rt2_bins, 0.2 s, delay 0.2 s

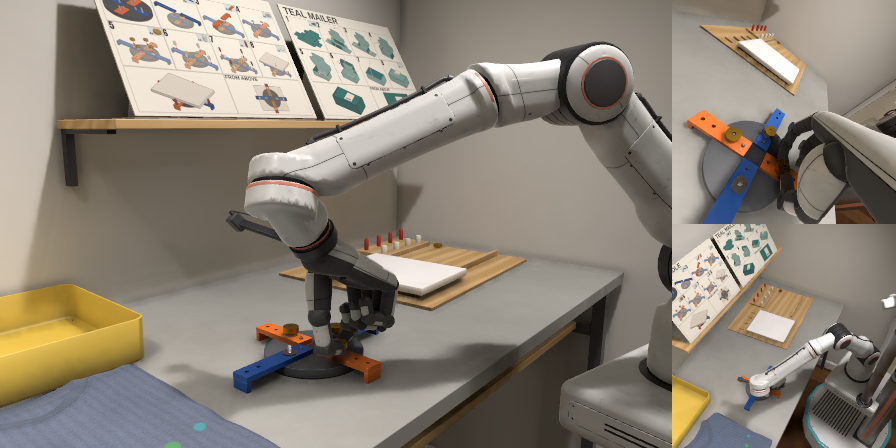R 367 461 26, 0 0 -100, 22 -97 0, 5, tips 14 47 155, 34 83 157, 9 63 99, -14 58 88, -31 58 79. Base. Camera -263 913 358, 81 -56 -18, -57 -82 0

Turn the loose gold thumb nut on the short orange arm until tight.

0 128 128 128 128 128 128 255 131 128 128 126 128 129 128 128 128 128 128 128 128 128 128 128 128 128
